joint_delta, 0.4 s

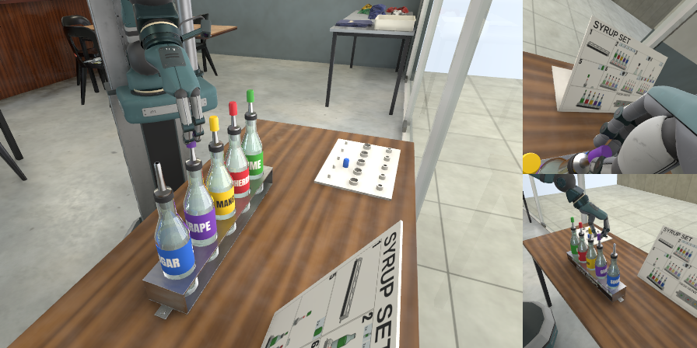R joints 6 18 97 28 0, 650 -45 281, 0 0 -100, 99 -10 0, 10, tips 15 34 124, 24 58 125, 6 60 126. Torso joints 549. Base. Camera 1135 -167 506, -74 40 -54, 47 88 -1

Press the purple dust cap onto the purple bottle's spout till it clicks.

R505514480506500496t500502499i499498500m500499499
